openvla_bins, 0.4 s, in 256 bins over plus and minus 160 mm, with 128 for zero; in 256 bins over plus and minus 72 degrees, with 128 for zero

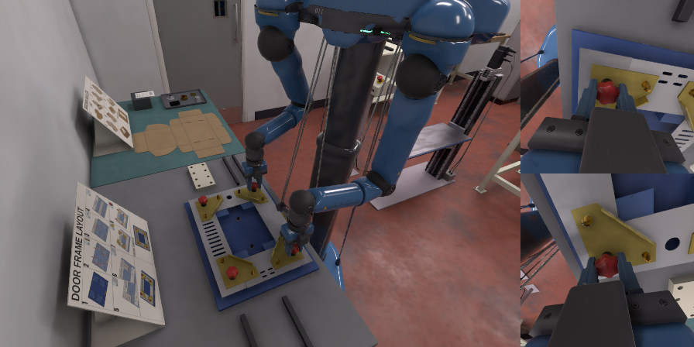R -27 52 1170, -3 77 64, -93 21 -29, 33. L 113 255 934, -3 77 64, -91 24 -33, 33. Base. Camera 861, 3 -77 -64

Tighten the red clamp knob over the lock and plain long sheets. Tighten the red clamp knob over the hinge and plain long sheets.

128 128 128 125 194 184 74 128 128 128 126 196 186 74 128 128 128
